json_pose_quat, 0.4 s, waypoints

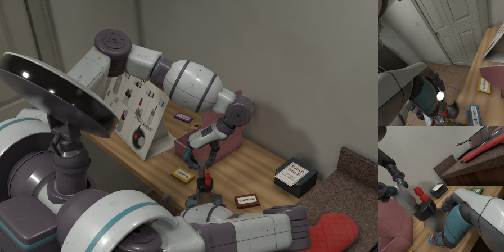R 585 104 68, 73 57 -38, 61 -79 0, 59, tips 22 16 153, 29 96 154, 6 96 154. L 594 127 226, -2 1 -100, 77 -63 -2, 27, tips 21 -34 153, 34 -81 154, 9 -82 154. Base. Camera -280 -701 1299, 56 57 -60, 69 -72 -3
{"right": {"position": [0.585, 0.104, 0.068], "rotation": [0.181, -0.787, -0.267, -0.526], "gripper": 0.059, "thumb": [0.022, 0.016, 0.153], "index": [0.029, 0.096, 0.154], "middle": [0.006, 0.096, 0.154]}, "left": {"position": [0.594, 0.127, 0.226], "rotation": [0.010, -0.903, -0.429, 0.005], "gripper": 0.027, "thumb": [0.021, -0.034, 0.153], "index": [0.034, -0.081, 0.154], "middle": [0.009, -0.082, 0.154]}, "base": [0.000, 0.000, 0.000]}

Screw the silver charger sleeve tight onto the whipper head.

{"right": {"position": [0.584, 0.105, 0.069], "rotation": [0.181, -0.787, -0.266, -0.527], "gripper": 0.045, "thumb": [0.026, 0.051, 0.146], "index": [0.029, 0.074, 0.151], "middle": [0.006, 0.085, 0.152]}, "left": {"position": [0.594, 0.131, 0.236], "rotation": [0.002, -0.632, -0.775, 0.008], "gripper": 0.037, "thumb": [0.021, -0.029, 0.153], "index": [0.034, -0.086, 0.154], "middle": [0.009, -0.086, 0.154]}}
